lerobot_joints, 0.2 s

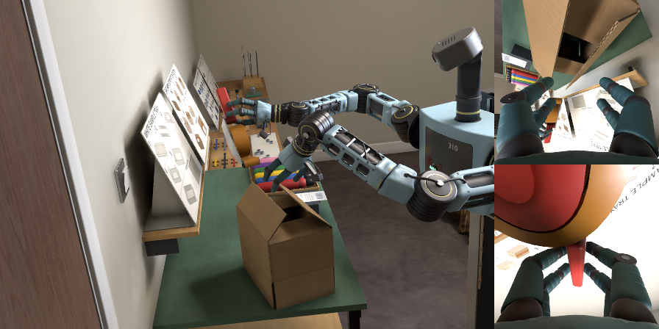R joints 62 98 -57 116 -3 -42 48, 566 -522 1233, 91 -38 14, 19 70 69, 16, tips 18 -14 130, 19 18 131, -19 16 131, -19 -16 131. L joints 89 5 -55 65 82 -82 -103, 572 -101 1152, 21 -61 -77, 94 34 -1, 64, tips 19 40 131, 19 -40 131, -19 -40 131, -19 40 131. Torso joints 676. Base. Camera 1080 1203 1756, -28 -89 -37, -93 34 -11
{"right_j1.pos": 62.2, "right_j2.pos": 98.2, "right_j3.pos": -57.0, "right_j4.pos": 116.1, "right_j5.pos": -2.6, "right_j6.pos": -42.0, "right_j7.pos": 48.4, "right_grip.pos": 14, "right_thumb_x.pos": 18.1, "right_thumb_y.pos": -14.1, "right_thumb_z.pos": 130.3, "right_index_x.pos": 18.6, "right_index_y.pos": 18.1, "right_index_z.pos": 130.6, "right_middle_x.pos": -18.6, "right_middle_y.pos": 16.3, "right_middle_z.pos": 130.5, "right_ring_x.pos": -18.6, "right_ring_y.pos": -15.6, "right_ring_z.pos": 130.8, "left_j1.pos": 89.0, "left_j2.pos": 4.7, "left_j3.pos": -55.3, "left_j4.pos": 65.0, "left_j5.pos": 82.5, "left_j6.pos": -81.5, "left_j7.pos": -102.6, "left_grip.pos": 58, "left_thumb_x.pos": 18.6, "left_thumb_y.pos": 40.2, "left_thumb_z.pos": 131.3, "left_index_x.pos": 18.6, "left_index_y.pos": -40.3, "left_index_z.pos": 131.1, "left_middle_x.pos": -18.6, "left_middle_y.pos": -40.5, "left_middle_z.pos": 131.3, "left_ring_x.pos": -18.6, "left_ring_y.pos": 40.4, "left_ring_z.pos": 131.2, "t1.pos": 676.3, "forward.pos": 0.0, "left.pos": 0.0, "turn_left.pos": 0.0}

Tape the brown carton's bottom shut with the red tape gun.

{"right_j1.pos": 62.3, "right_j2.pos": 98.3, "right_j3.pos": -57.0, "right_j4.pos": 116.0, "right_j5.pos": -2.4, "right_j6.pos": -41.9, "right_j7.pos": 48.6, "right_grip.pos": 1, "right_thumb_x.pos": 18.1, "right_thumb_y.pos": 6.2, "right_thumb_z.pos": 121.0, "right_index_x.pos": 18.6, "right_index_y.pos": -12.8, "right_index_z.pos": 114.6, "right_middle_x.pos": -18.6, "right_middle_y.pos": -16.2, "right_middle_z.pos": 112.2, "right_ring_x.pos": -18.6, "right_ring_y.pos": 16.4, "right_ring_z.pos": 113.1, "left_j1.pos": 89.1, "left_j2.pos": 4.6, "left_j3.pos": -55.4, "left_j4.pos": 65.0, "left_j5.pos": 82.4, "left_j6.pos": -81.5, "left_j7.pos": -102.5, "left_grip.pos": 57, "left_thumb_x.pos": 18.6, "left_thumb_y.pos": 40.0, "left_thumb_z.pos": 131.3, "left_index_x.pos": 18.6, "left_index_y.pos": -39.9, "left_index_z.pos": 131.1, "left_middle_x.pos": -18.6, "left_middle_y.pos": -40.6, "left_middle_z.pos": 131.2, "left_ring_x.pos": -18.6, "left_ring_y.pos": 40.8, "left_ring_z.pos": 131.2, "t1.pos": 676.4, "forward.pos": 6.3, "left.pos": 24.3, "turn_left.pos": -0.3}
